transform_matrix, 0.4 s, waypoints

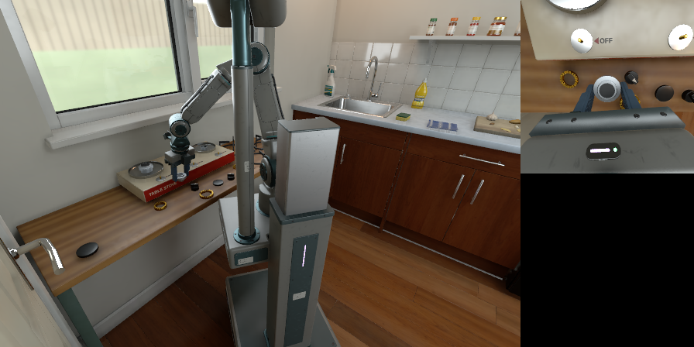R 252 356 99, 13 12 -98, 63 -78 -1, 47. Base. Camera -702 273 605, 85 -23 -48, -26 -97 0
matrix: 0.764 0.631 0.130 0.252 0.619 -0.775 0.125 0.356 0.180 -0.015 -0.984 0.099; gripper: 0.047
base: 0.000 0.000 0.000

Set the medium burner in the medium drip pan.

matrix: 0.764 0.631 0.134 0.392 0.619 -0.775 0.124 0.307 0.182 -0.012 -0.983 0.130; gripper: 0.039
